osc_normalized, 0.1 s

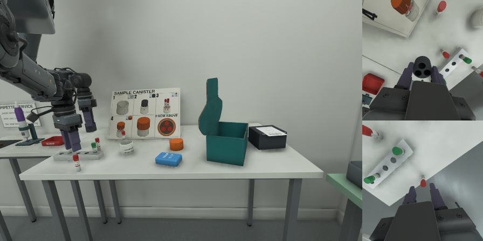R 69 -96 102, 0 0 -100, 45 -90 0, 38. L 146 139 131, 1 0 -100, -23 -97 0, 47. Base. Camera 118 -811 330, 49 83 -25, 85 -52 -6

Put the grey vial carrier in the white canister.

[0.000, 0.000, 0.000, 0.000, 0.000, 0.000, 0.20, 0.078, -0.119, 0.007, -0.010, 0.002, -0.006, 0.09, 0.000, 0.000, 0.000]
